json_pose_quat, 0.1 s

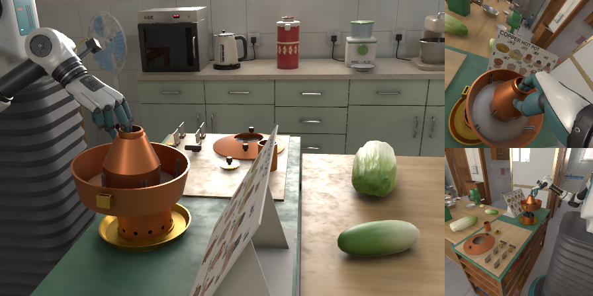R 505 -416 268, 9 13 -99, 94 -34 5, 3, tips 15 41 123, 23 63 125, 7 56 126, -11 43 55, -22 42 51. Base. Camera 891 -1245 567, -18 92 -36, 98 17 -4
{"arm": {"position": [0.505, -0.416, 0.268], "rotation": [0.024, -0.814, -0.576, -0.074], "gripper": 0.003, "thumb": [0.015, 0.041, 0.123], "index": [0.023, 0.063, 0.125], "middle": [0.007, 0.056, 0.126], "ring": [-0.011, 0.043, 0.055], "little": [-0.022, 0.042, 0.051]}, "base": [0.000, 0.000, 0.000]}

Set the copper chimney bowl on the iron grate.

{"arm": {"position": [0.501, -0.371, 0.277], "rotation": [0.027, -0.814, -0.576, -0.072], "gripper": 0.000, "thumb": [0.018, 0.062, 0.114], "index": [0.022, 0.051, 0.122], "middle": [0.006, 0.045, 0.120], "little": [-0.022, 0.042, 0.050]}}
